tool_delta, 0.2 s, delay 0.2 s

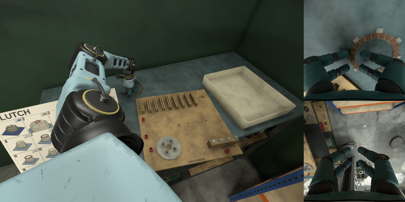R 461 374 -101, 0 100 0, 25 0 -97, 15, tips 19 -16 131, 19 15 131, -19 16 131, -19 -16 131. L -127 646 630, 1 100 0, 40 0 92, 20, tips 19 18 109, 19 -18 109, -19 -18 109, -19 18 109. Base. Head 58 49. Camera 648, 0 75 66, 100 0 0

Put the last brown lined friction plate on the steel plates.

R500500500t500500500i500500500r500500500 L500499512500500500501t500500500i500500500m500500500r500500500 B500500500 E499500
